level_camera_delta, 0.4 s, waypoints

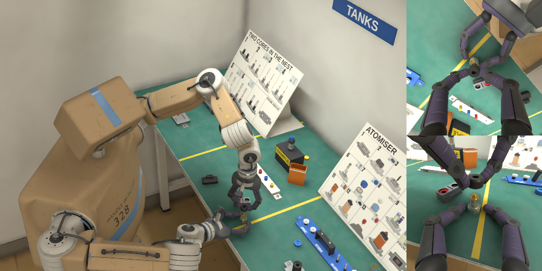R 122 1217 1079, 75 31 58, 61 0 -79, 34, tips 0 -26 146, 0 25 147. L 128 1156 1085, -1 100 0, -95 -1 32, 17, tips 0 17 146, 0 -17 146. Base. Camera 1227, 0 62 78, 100 1 0

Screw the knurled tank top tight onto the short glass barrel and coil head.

R500500500500500500499t500499500i500500500 L501509500500501500485t500485494i500521491 B500500499
